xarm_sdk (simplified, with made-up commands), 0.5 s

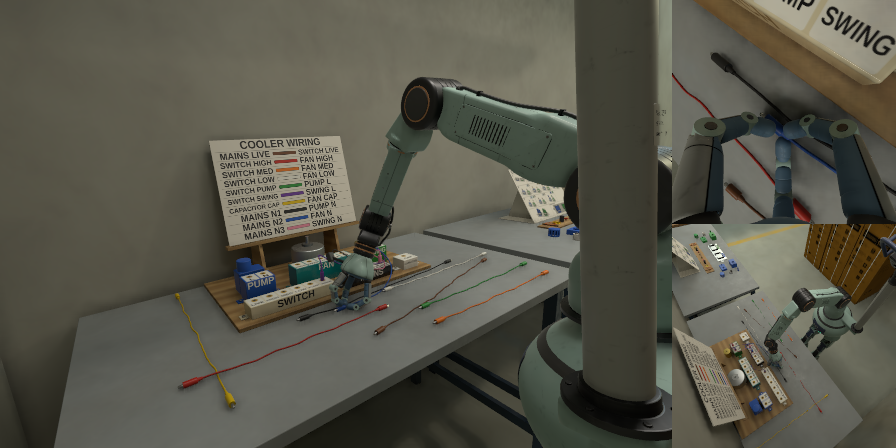R 531 101 804, -1 47 -88, 2 -88 -47, 11, tips 0 -19 131, 8 3 133, -11 5 132. Base. Camera -175 567 1227, 82 -53 -22, -55 -83 -6
arm.set_servo_cartesian([531.2, 100.9, 804.0, -151.8, -0.1, 1.4])
arm.set_gripper_position(64)
arm.move_thumb(0.0, -18.8, 131.5)
arm.move_index(8.4, 3.3, 133.3)
arm.move_middle(-11.0, 5.4, 132.3)
base.move(0.0, 0.0, 0.0)

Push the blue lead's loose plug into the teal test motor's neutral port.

arm.set_servo_cartesian([530.9, 100.5, 807.4, -151.9, -0.1, 1.4])
arm.set_gripper_position(0)
arm.move_thumb(0.0, -4.9, 123.8)
arm.move_index(-8.5, -4.9, 116.7)
arm.move_middle(8.0, -4.1, 117.2)
